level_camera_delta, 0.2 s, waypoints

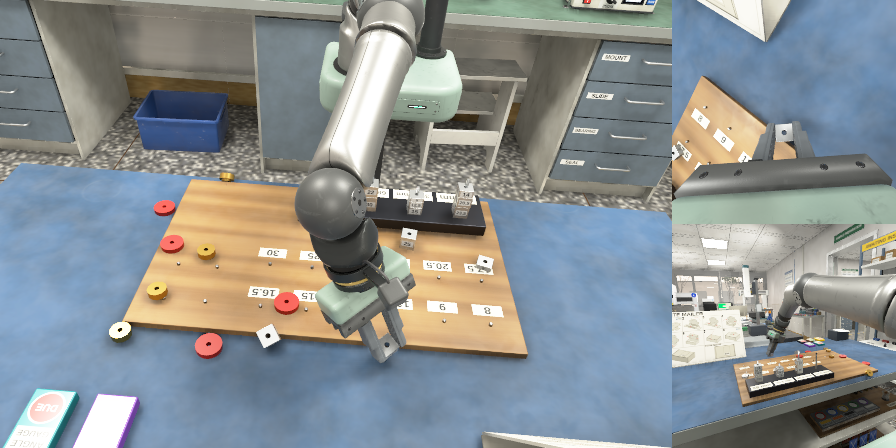R 92 542 397, 37 92 -13, -78 23 -58, 24. Base. Camera 579, 3 65 76, 100 -5 0

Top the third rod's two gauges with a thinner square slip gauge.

R500474527498492499476 B500500500
